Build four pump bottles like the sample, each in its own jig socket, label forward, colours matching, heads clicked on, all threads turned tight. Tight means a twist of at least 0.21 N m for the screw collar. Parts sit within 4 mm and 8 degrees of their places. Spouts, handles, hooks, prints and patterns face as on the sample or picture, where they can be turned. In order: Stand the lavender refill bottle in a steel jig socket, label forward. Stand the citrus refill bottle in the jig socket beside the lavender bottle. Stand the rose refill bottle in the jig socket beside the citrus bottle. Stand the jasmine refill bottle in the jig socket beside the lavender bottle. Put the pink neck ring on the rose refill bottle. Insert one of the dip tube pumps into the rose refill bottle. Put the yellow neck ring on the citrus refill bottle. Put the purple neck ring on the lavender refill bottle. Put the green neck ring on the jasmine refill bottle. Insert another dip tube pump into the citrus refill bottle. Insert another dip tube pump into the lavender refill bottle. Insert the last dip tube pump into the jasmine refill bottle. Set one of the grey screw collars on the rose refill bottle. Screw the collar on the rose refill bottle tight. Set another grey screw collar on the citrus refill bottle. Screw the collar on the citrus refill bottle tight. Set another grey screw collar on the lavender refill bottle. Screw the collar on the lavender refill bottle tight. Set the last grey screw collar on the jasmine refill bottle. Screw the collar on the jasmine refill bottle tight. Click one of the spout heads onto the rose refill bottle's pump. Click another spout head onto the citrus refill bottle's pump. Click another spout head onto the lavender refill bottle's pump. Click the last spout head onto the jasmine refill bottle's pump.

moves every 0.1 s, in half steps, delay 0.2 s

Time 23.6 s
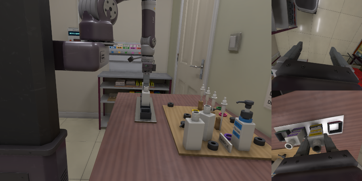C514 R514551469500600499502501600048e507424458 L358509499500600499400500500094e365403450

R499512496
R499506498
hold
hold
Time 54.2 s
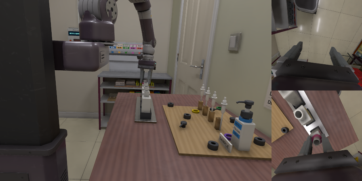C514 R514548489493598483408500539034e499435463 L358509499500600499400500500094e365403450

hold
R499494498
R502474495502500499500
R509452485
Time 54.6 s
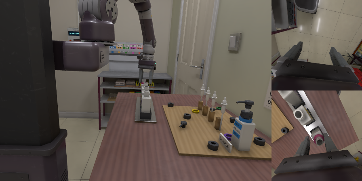C514 R514547489493598483408500540049e499435463 L358509499500600499400500500094e365403450

R528440458502504499500
R548440431503506497500
R564452412505506496500
R574464399503506497477
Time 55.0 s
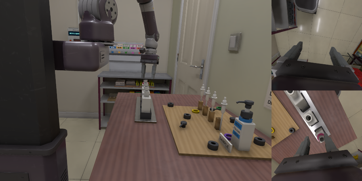C514 R520536482494599486409500542049e501424454 L358509499500600499400500500094e365403450

R578476393503506497500
R578484393503506497500
R579488391503506497500
R578490389503506497500
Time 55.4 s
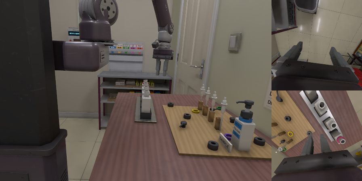C514 R537531460495599491411500546026e508417439 L358509499500600499400500500094e365403450

R578494389503506497500
R577496391503508497500
R578500393503508497500
R579502391502506495500
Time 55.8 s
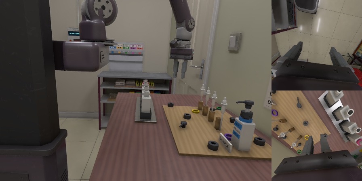C514 R556529435496600495414499552026e517417424 L358509499500600499400500500094e365403450

R578504389502506495500
R577506391503506497500
R575510397503506497500
R567512408503506497500
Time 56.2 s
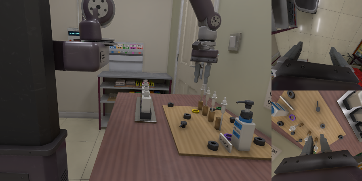C514 R573531413498600498417499555026e526422411 L358509499500600499400500500094e365403450

R550512430503504497500
R529510454
R513506478499502496500
R503502492
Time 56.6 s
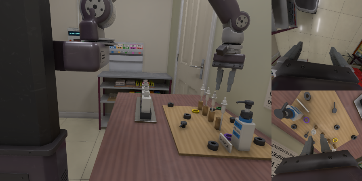C514 R583534400499600501418499557026e532429401 L358509499500600499400500500094e365403450

hold
hold
R498510501
R498524501
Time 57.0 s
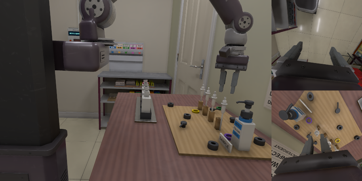C514 R583534400500600500418500558026e532429401 L358509499500600499400500500094e365403450

R499534498
R499534498
R497528499
R497518499
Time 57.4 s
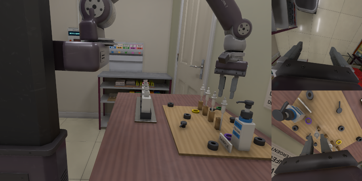C514 R583541400500600500418500558026e534434401 L358509499500600499400500500094e365403450

R497512499
R497506499
R497502499
hold
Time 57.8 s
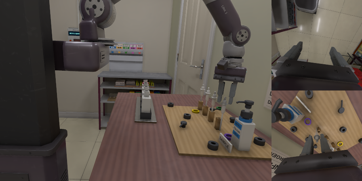C514 R583544400500600500418500558026e535436401 L358509499500600499400500500094e365403450

R497498499500500500482
hold
hold
hold
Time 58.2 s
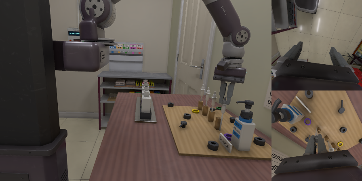C514 R583544400500600500418500558012e535436401 L358509499500600499400500500094e365403450

R500498500500500500496
hold
R497498499
R497498499
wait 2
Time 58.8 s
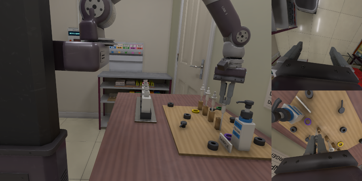C514 R583544400500600500418500558012e535436401 L358509499500600499400500500094e365403450

hold
R497474499
R497450499
R497436499
R493436505
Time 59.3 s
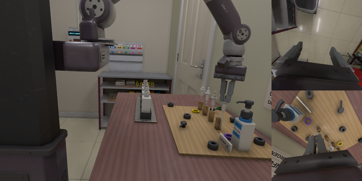C514 R583539400500600500418500558012e534432401 L358509499500600499400500500094e365403450

R474446532
R454458562
R436464586
R424468600503500501500
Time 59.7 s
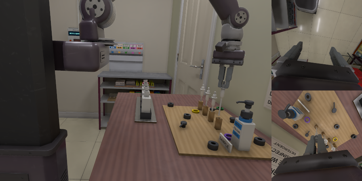C514 R578528406500600499419501558012e527422405 L358509499500600500400500500094e365403450

R420470606
R418472606
R420474606
R418476606503500501500
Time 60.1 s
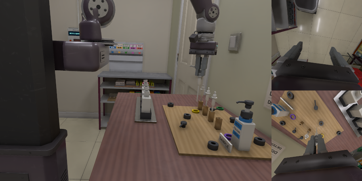C514 R562521428501600500419501558012e516413416 L358509499500600499400500500094e365403450

R418476606
R418476606
R418476606
R420478606505498502500
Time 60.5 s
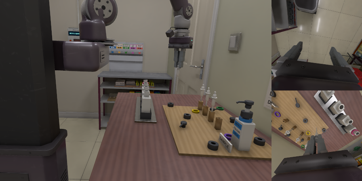C514 R542516454501600500419501558012e504407426 L358509499500600499400500500094e365403450

R420478606
R420480606503500501500
R423484602
R430488593503500501500
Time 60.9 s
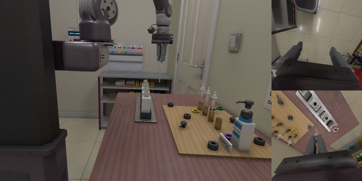C514 R527512474501600501418501558012e494405435 L358509499500600499400500500094e365403450

R447494571
R463500547
R481500523503500501500
hold
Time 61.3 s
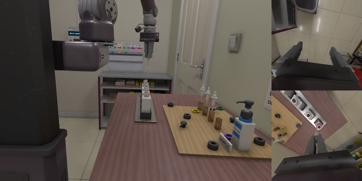C514 R516511489501600501418500558012e489407443 L358509499500600499400500500094e365403450

hold
hold
R499522498
R499548498
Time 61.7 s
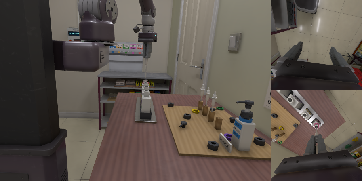C514 R515511490501600502418500558012e489407443 L358509499500600499400500500094e365403450

R499568498
R501578497
R500574496
R499562496
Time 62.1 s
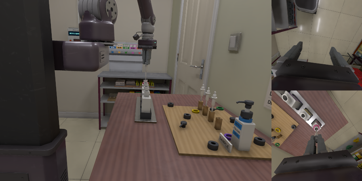C514 R515525490501600502418500558012e492414449 L358509499500600499400500500094e365403450

R499552496
R499542498
R499534498
R499526498
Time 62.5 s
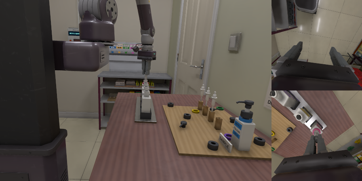C514 R515538490501600502418500558012e495422454 L358509499500600499400500500094e365403450

R499516498
R499508498
hold
hold
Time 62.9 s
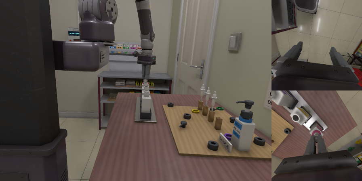C514 R515541490501600502418500558012e496425456 L358509499500600499400500500094e365403450

hold
R499498498500500500514
hold
hold
hold
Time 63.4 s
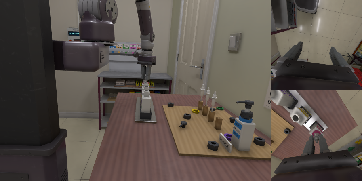C514 R515541490501600502418500558026e496425456 L358509499500600499400500500094e365403450

R499486496500502500500
R502466495501508497500
R516454485501514497500
R535458469500522496500
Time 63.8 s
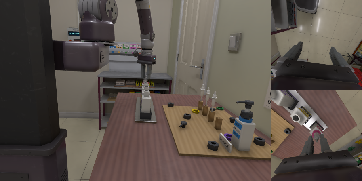C514 R515538490502600502420500560026e496422454 L358509499500600499400500500094e365403450

R560478450500532494500
R583502434499540492500
R597522424500544489516
R600536423502546488500
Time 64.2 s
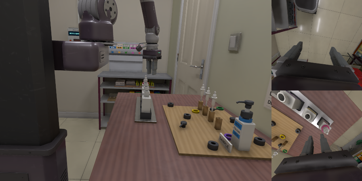C514 R527533480506600502435503576026e500419448 L358509499500600499400500500094e365403450

R596544422502546488500
R593548426503544486500
R591552427503544486500
R591556427506546487500
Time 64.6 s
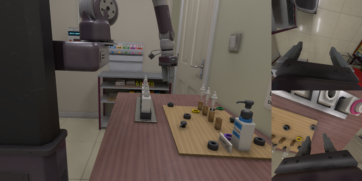C514 R548543465514599500464505593042e513426441 L358509499500600499400500500094e365403450

R587556428506546487500
R581556433506542487500
R563548449506534489500
R544538465505524491500
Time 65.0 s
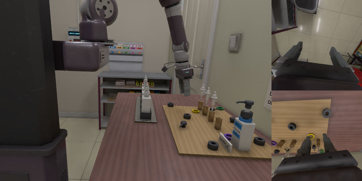C514 R569557449522598498500502600042e524439434 L358509499500600499400500500094e365403450

R524524480502514495500
R510508492500506496500
hold
hold
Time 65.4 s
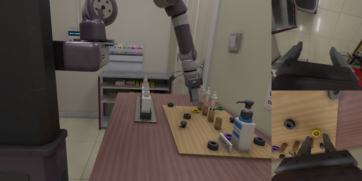C514 R574561446525597498509500600042e527445431 L358509499500600499400500500094e365403450

hold
R499512498
R499524498
R499530498
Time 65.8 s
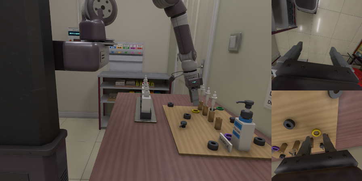C514 R574563446525597498509500600042e527447432 L358509499500600499400500500094e365403450

R499530498
R497526499
R497518497
R499510498
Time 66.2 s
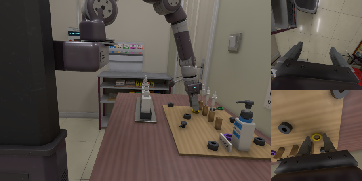C514 R574570446525597498509500600042e528453432 L358509499500600499400500500094e365403450

R497506497
R499502498
hold
R499498498500500500487
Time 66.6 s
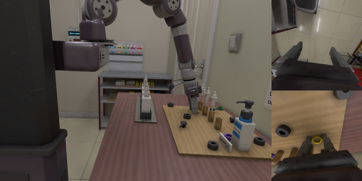C514 R574571446525597498509500600042e528455432 L358509499500600499400500500094e365403450

hold
hold
hold
hold
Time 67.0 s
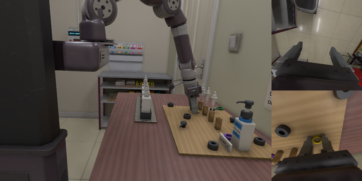C514 R574571446525597498509500600034e528455432 L358509499500600499400500500094e365403450

R497498499502500499493
R497498499502500499504
R499498498500500500500
hold
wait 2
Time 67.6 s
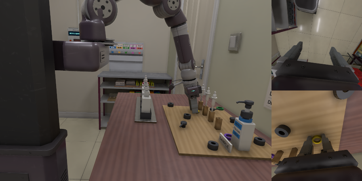C514 R574571446525597498509500600034e528455432 L358509499500600499400500500094e365403450

R489480500500502500500
R476460505500504500500
R447440519500510500500
R418430531501516502500
R399426539501520502500
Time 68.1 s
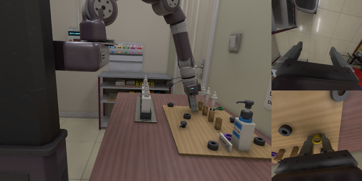C514 R570566447525597497512500599034e523448433 L358509499500600499400500500094e365403450

R393428539501522502500
R391432540499522503500
R387436541499522503500
R388440543501520502500
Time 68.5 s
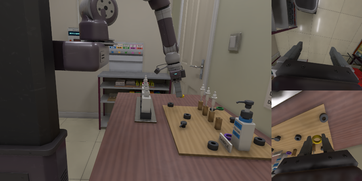C514 R547548456525597493528500596034e505433436 L358509499500600499400500500094e365403450

R388444543501520504500
R389454540500520504500
R398468537499518503500
R427492527501514502500
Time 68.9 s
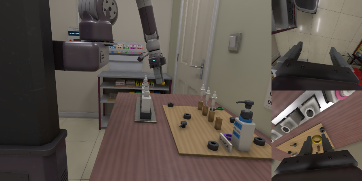C514 R526538464524597490540499591034e488424438 L358509499500600499400500500094e365403450

R457510515501510502500
R481512507
R494504502
hold
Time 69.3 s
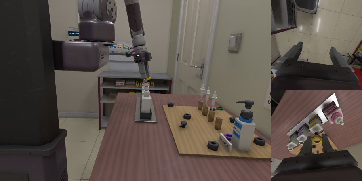C514 R512537469522597487549500587034e483424440 L358509499500600499400500500094e365403450

hold
hold
R499504498
R499508498
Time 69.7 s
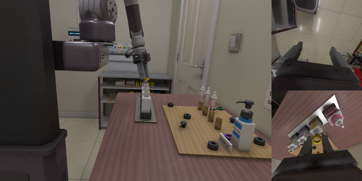C514 R512537469522597488549500587034e483424440 L358509499500600499400500500094e365403450

R499510498
R501510497
R501510497
R499510498
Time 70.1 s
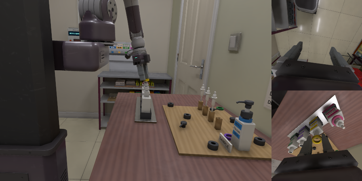C514 R512539469522597487549500587034e484426441 L358509499500600499400500500094e365403450

R499510496
R499510498
R499510498
R499508498
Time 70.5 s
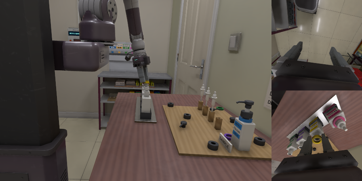C514 R512542469522597487549500587034e484427442 L358509499500600499400500500094e365403450

R499508498
R499510498
R499512498
R499510498
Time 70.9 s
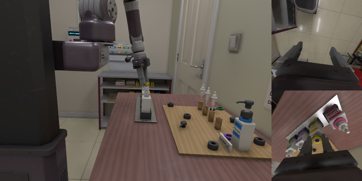C514 R512544469522597487549500587034e485429443 L358509499500600499400500500094e365403450

R499508498
R499510498
R499508498
hold
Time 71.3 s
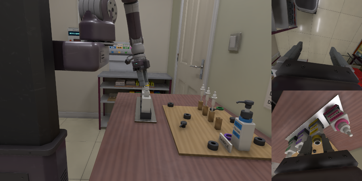C514 R512547469522597487549500587034e485431444 L358509499500600499400500500094e365403450

hold
R501498497500500500510
R501498497500500500507
hold
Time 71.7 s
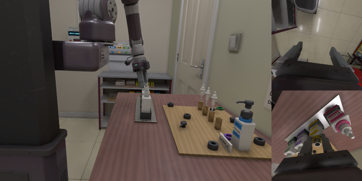C514 R512547469522597487549500587044e485431444 L358509499500600499400500500094e365403450

R500480496500504500500
R505460491501508502500
R525452466503518501500
R548454437503528501500
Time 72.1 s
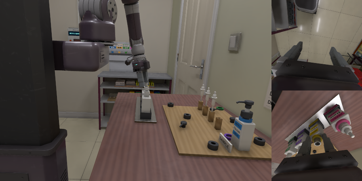C514 R513543469521597487551500586041e485428443 L358509499500600499400500500094e365403450

R567468415503534503500
R581484401501538504507
R585498395501540502500
R585506395500540500500
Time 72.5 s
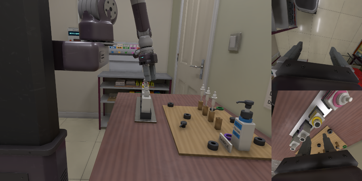C514 R527536452516598485570499571048e492422432 L358509499500600499400500500094e365403450

R586512392500540500500
R586518392498540501500
R585522395497540499500
R585526395497542499500
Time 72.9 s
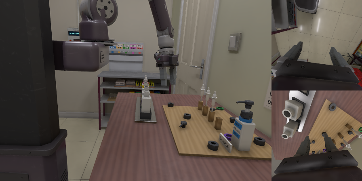C514 R543539433510598483586500551048e505425423 L358509499500600499400500500094e365403450

R585528395496542500500
R583530395495540498500
R581536396495540498500
R580540399495540498500
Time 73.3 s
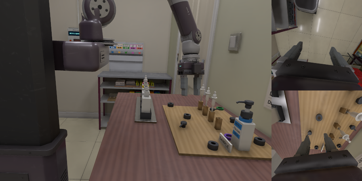C514 R562545412503598480598502522048e520435413 L358509499500600499400500500094e365403450

R575546403494538496500
R570548411494534496500
R551546434495528498500
R529542460495520498500
